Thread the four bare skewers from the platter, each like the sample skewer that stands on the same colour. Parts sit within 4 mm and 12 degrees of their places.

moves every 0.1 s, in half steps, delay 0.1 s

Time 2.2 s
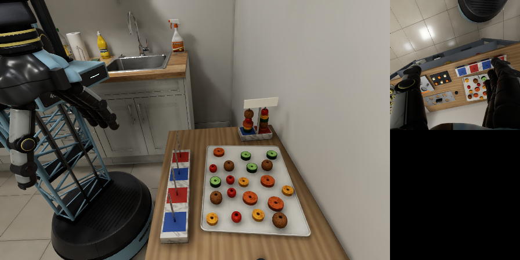C534 R437561325500600500534500594152t500408676i530590678m500590678r470590678e367424386

hold
Ri500503499r500503499
Ri500513494r500513494
Ri500520490r500520490
Ri500527483r500527483
Ri500521485r500521485
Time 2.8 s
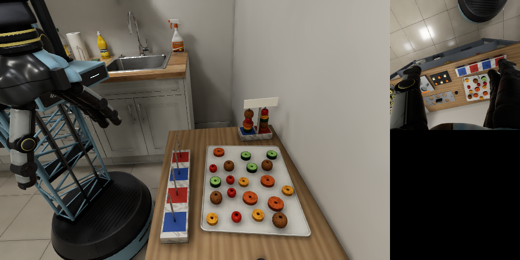C534 R437561325500600500534500594152t500407676i530610668m500590678r470610668e367424386

Ri500514489r500514489
Ri500507494r500507494
hold
hold
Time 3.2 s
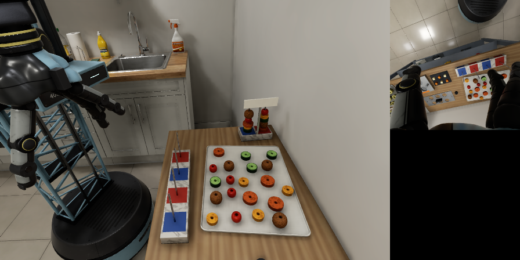C534 R437561325500600500534500594152t500407676i530624657m500590678r470624657e367424386

R508502506500502500500t500504500m500497500
R523504515500506500500t500507500m500493500
R548510529500514500500t500510500m500490500
R572514543500524500500t500510499m500490499
R590518553500530500500t500510499m500490499
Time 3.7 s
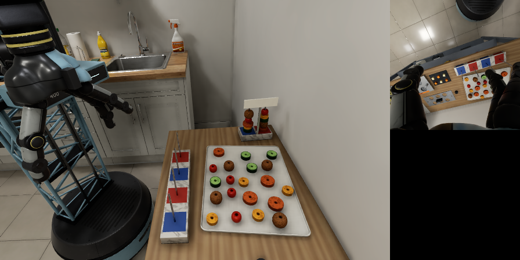C534 R444562329500600500541500591141t500416676i530625657m500581679r470625657e372425386

R596520559500532500500t500508500m500490500
R596522559500532500500t500506500m500490500
R596520559500534500500t500506500m500490500
R596520559500534500500t500507500m500489500
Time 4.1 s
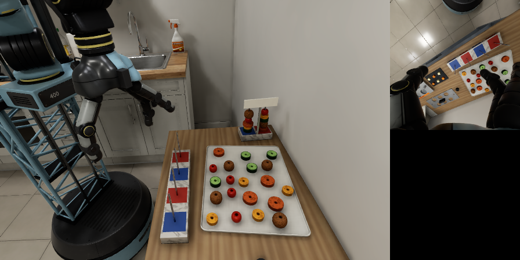C534 R465566341500600500562500578119t500426676i530625657m500568678r470625657e386429387

R596520559498536499500t500508500m500489500
R596520559498536499500t500508499m500495500
R596520559499536497500t500508500m500495500
R597520560501536498500t500508500m500496500
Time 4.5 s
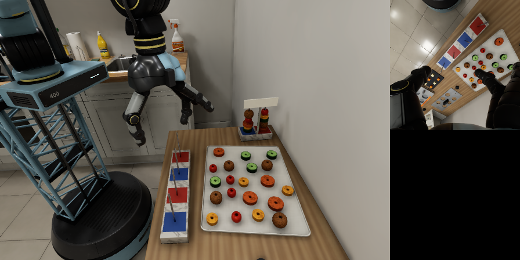C534 R485571353499600500581501559100t500434676i530625657m500557678r470625657e401435390

R596520559500536500500t500509500m500496500
R597520557498536499500t500501500i500499501m500495500r500499501
R596520559498536499500t500507500i500495505m500483499r500495505
R596520559499534497500t500499500i500501500m500499500r500501500
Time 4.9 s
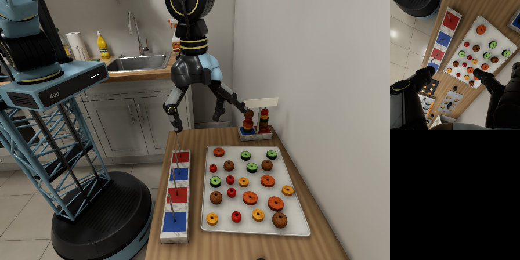C534 R506575365499600500594501534088t500440676i530624657m500552678r470624657e417443395

R596520559499532497500t500503500i500501499m500504500r500501499
R594520558499532497500t500502500
R592520556499530497500i500502498m500504500r500502498
R576516545500522500500
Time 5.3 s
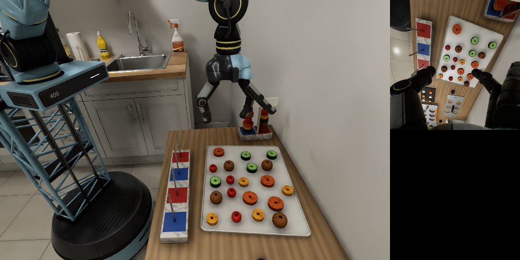C534 R529580379500600500600500508085t500444676i530622659m500552678r470622659e432452402

R554510531500514500500
R528506516499508497500
R510502507
hold
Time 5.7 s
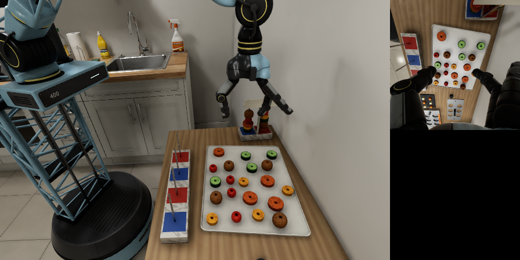C534 R536582384500600500600500500085t500444676i530623659m500553678r470623659e437457405

hold
R497500501i500502498m500499500r500502498
R483504501500496500500t500503500m500496500
R466512504500490500500t500507500m500493500
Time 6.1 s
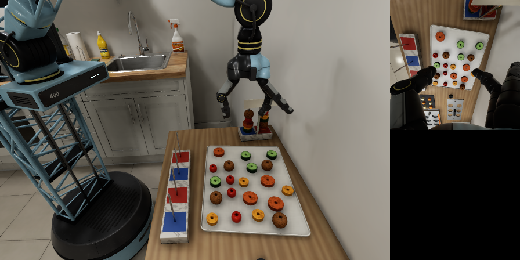C534 R536582384500600500600500501085t500444676i530623659m500552678r470623659e437456405

R446534512500478500500t500510500i500502498m500495500r500502498
R433558521500468500500t500505500m500495500
R435576526500464500500t500505500m500495500
R445582533502462501500t500502500m500497500
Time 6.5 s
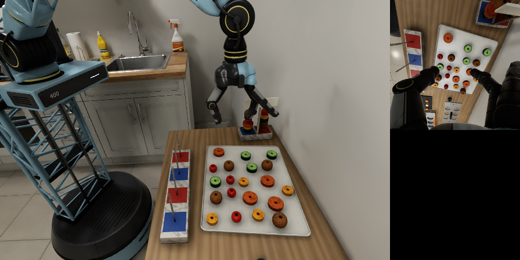C534 R523593388500600500598500522070t500452676i530622660m500545678r470622660e433453403

R455588535502462501500t500510498i500501499m500487498r500501499
R463590538500462500500t500502500i500503497m500498500r500503497e519528486
R476592539500462500500t500506499i500502498m500492499r500502498
R488590540500466500500t500498500i500505496m500504501r500505496
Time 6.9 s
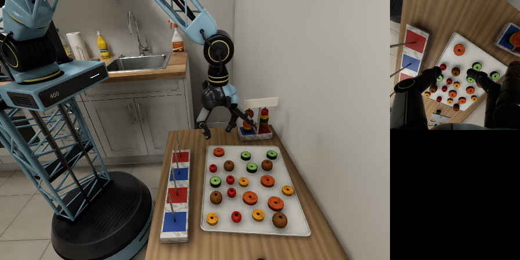C534 R516610395500600500589500546058t500457676i530621661m500538677r470621661e437459400

R503570531500476500500m500504501
R513542520500484500500
R511518509i500501499r500501499
hold
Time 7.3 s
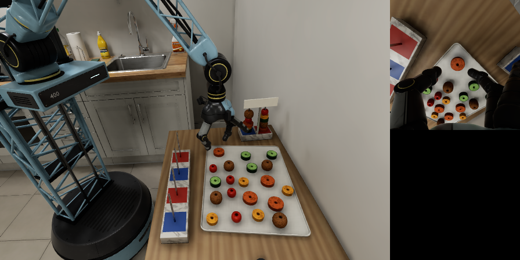C534 R517622400499600500580500560062t500456675i530625657m500541678r470625657e442466400

hold
hold
hold
Rt500501501m500498500
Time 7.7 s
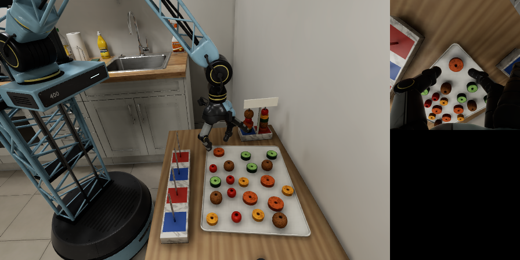C534 R517623401500600500580500560063t500456675i530625657m500542678r470625657e442466400

R502504501t500504501m500495500
R503508499
R504510501t500502500
R504510501t500507499i500496503m500489498r500496503
R504510501t500502499i500499500m500498499r500499500
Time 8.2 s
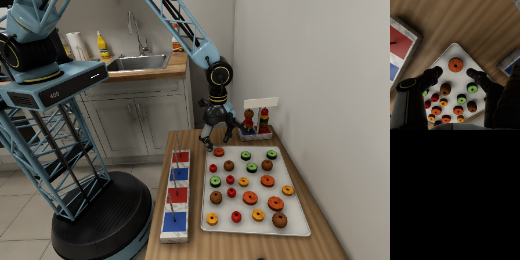C534 R518624401500600500580500560055t500459676i530625657m500537678r470625657e444467400

R503510499t500501500i500501499m500502500r500501499
R500510500
R497512501
R499512502
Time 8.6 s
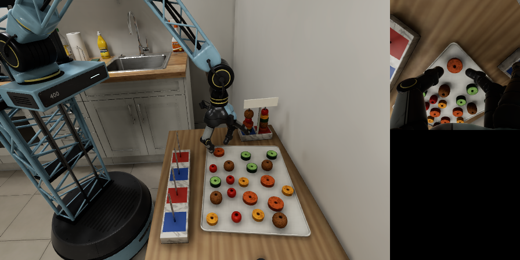C534 R518627401500600500580500560052t500461676i530625657m500536678r470625657e445469400

R500512500
R500510500
R500510500
R500510500
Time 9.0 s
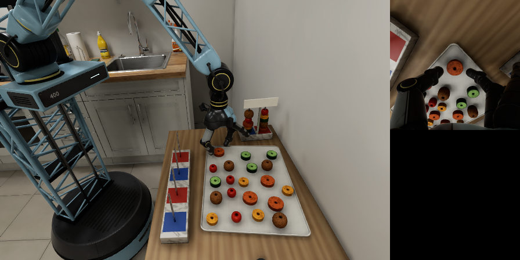C534 R518629401500600500580500560052t500461676i530625657m500537678r470625657e446471400

R500512500
R500512500
R500510500
R498510499
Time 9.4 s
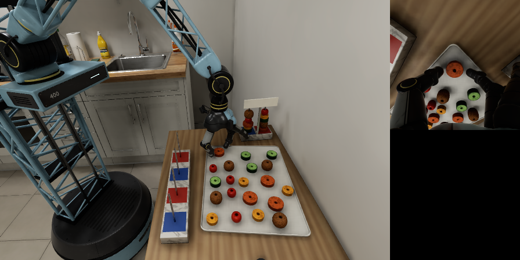C534 R518632401500600500580500560052t500461676i530625657m500537678r470625657e447472400

R498512499
R500512500
R500500500
hold
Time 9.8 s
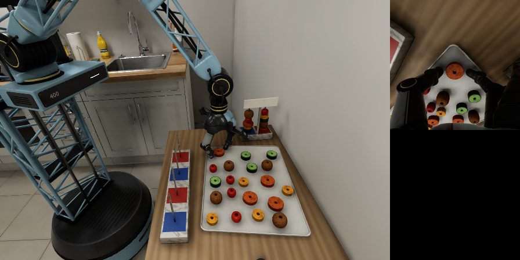C534 R518633401500600500580500560052t500461676i530625657m500536678r470625657e447473400

hold
Rm500501501
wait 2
R500504500t500501500m500499500
R500506500498500499500t500505500m500495500
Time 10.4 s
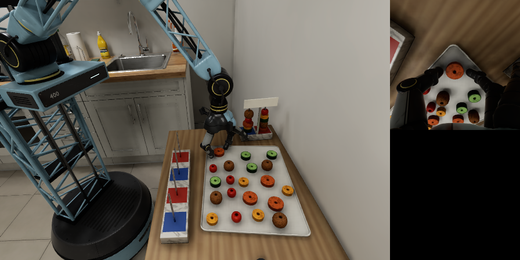C534 R518633401500600500580500560052t500461676i530625657m500536678r470625657e447473400

Rt500508500m500492500
Rt500511500m500489500
Rt500502500m500497500
R500504500t500505499i500496504m500493498r500496504
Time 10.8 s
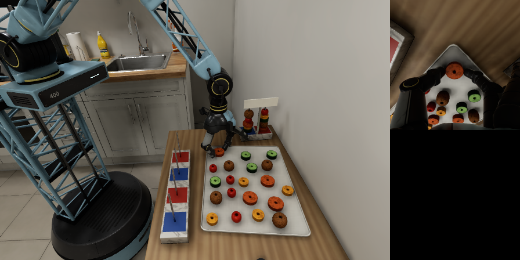C534 R518633401500600499580500560039t500467676i530625657m500529678r470625657e447473401

R500490500500502500500t500508498i500493506m500489497r500493506
R496468499500506500500i500493506r500493506
R489436498500514500500t500509498i500492506m500489497r500492506
R480412494500522500500i500492506r500492506
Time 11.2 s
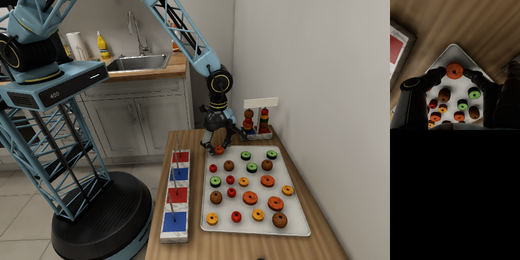C534 R517626401500600499583500555037t500468676i530617663m500528677r470617663e444467402

R468404491500528500500i500492506r500492506
R454406486502532501500i500492505r500492505
R442412483502534501500i500492505r500492505
R433420482502534501500i500493504r500493504
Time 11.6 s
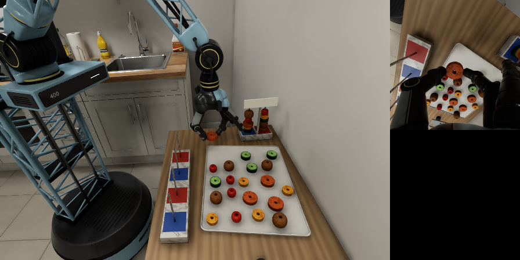C534 R508607398501600500594499535037t500468676i530607670m500528677r470607670e431451405

R424428481501534503500i500493504r500492504
R417438476501532503500
R411456475501530503500i500495502r500494503
R413472476501528503500i500496502r500495502
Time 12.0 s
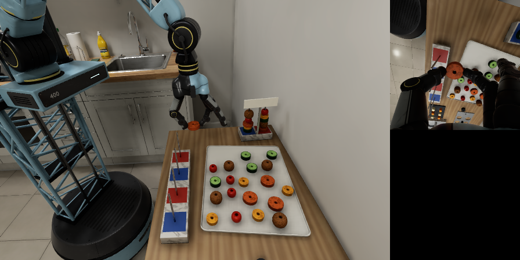C534 R491594393501600500599499512037t500468676i530600674m500528677r470599674e416437408

R435494483499520502500
R460510488499512502500i500496501r500497501
R482512495
hold
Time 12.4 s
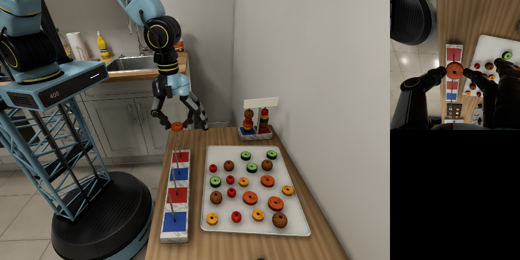C534 R481594391500600499600500501037t500468676i530594676m500528677r470595676e412434408

hold
hold
R500504500
R500508500
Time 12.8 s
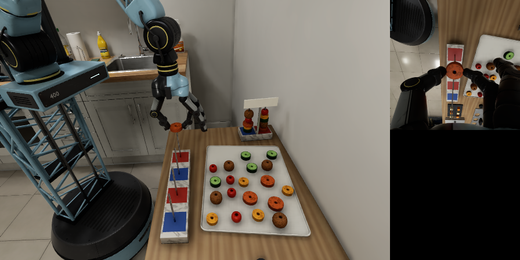C534 R481594391500600499600500502037t500468676i530594676m500528677r470595676e412434408

R500516500
R500528500
R500552500
R500576500
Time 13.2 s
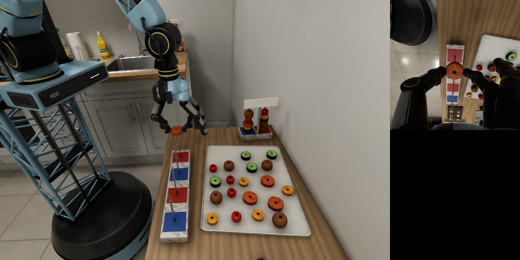C534 R481603391500600499600500502037t500468676i530594676m500528677r470595676e416437407

R500594500
R500600500
R499588502
R499568502
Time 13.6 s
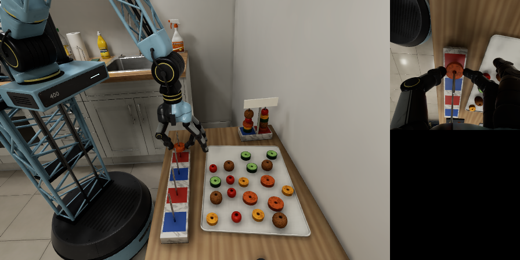C534 R481621391499600500600501502037t500468676i530594676m500528677r470594676e429449403

R500536500
R498512499
hold
hold
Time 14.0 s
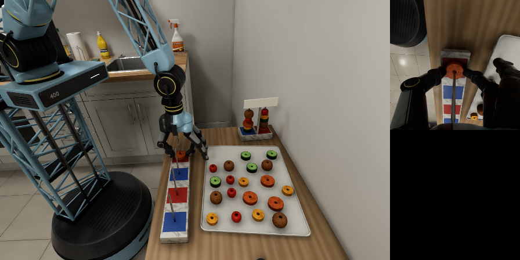C534 R481625391500600499600500502037t500468676i530594676m500528677r470594676e432452403

R502502501t500506498m500492498
R500506500t500502500m500497500
R500506500t500499500m500501500
hold
